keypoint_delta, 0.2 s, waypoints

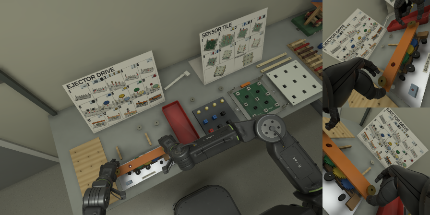R 15 845 179, 0 100 0, -58 0 82, 25, tips 13 13 105, 13 65 105, 5 37 63, -9 34 55, -18 33 50. L -197 844 75, 0 100 0, 1 0 -100, 39, tips 12 -13 104, 20 -64 105, 6 -65 105, -8 -34 55, -18 -33 49. Base. Camera 940, 0 91 41, 100 0 0

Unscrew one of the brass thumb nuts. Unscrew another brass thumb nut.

R502500501497500505502500497t500500500i500500500m500499499r500500500l500500500 L502499502499500504499500495t500500500i500500500r500500500l500500500
